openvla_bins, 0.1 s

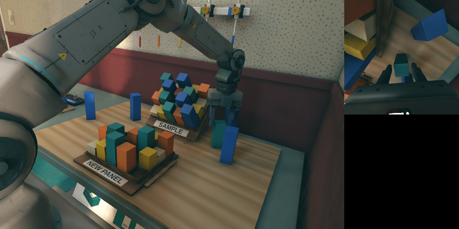R 173 31 754, -6 92 38, 100 6 2, 54. Base. Camera 408, 7 -92 -38

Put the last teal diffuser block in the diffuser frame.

128 128 128 128 128 128 51 128 128 128
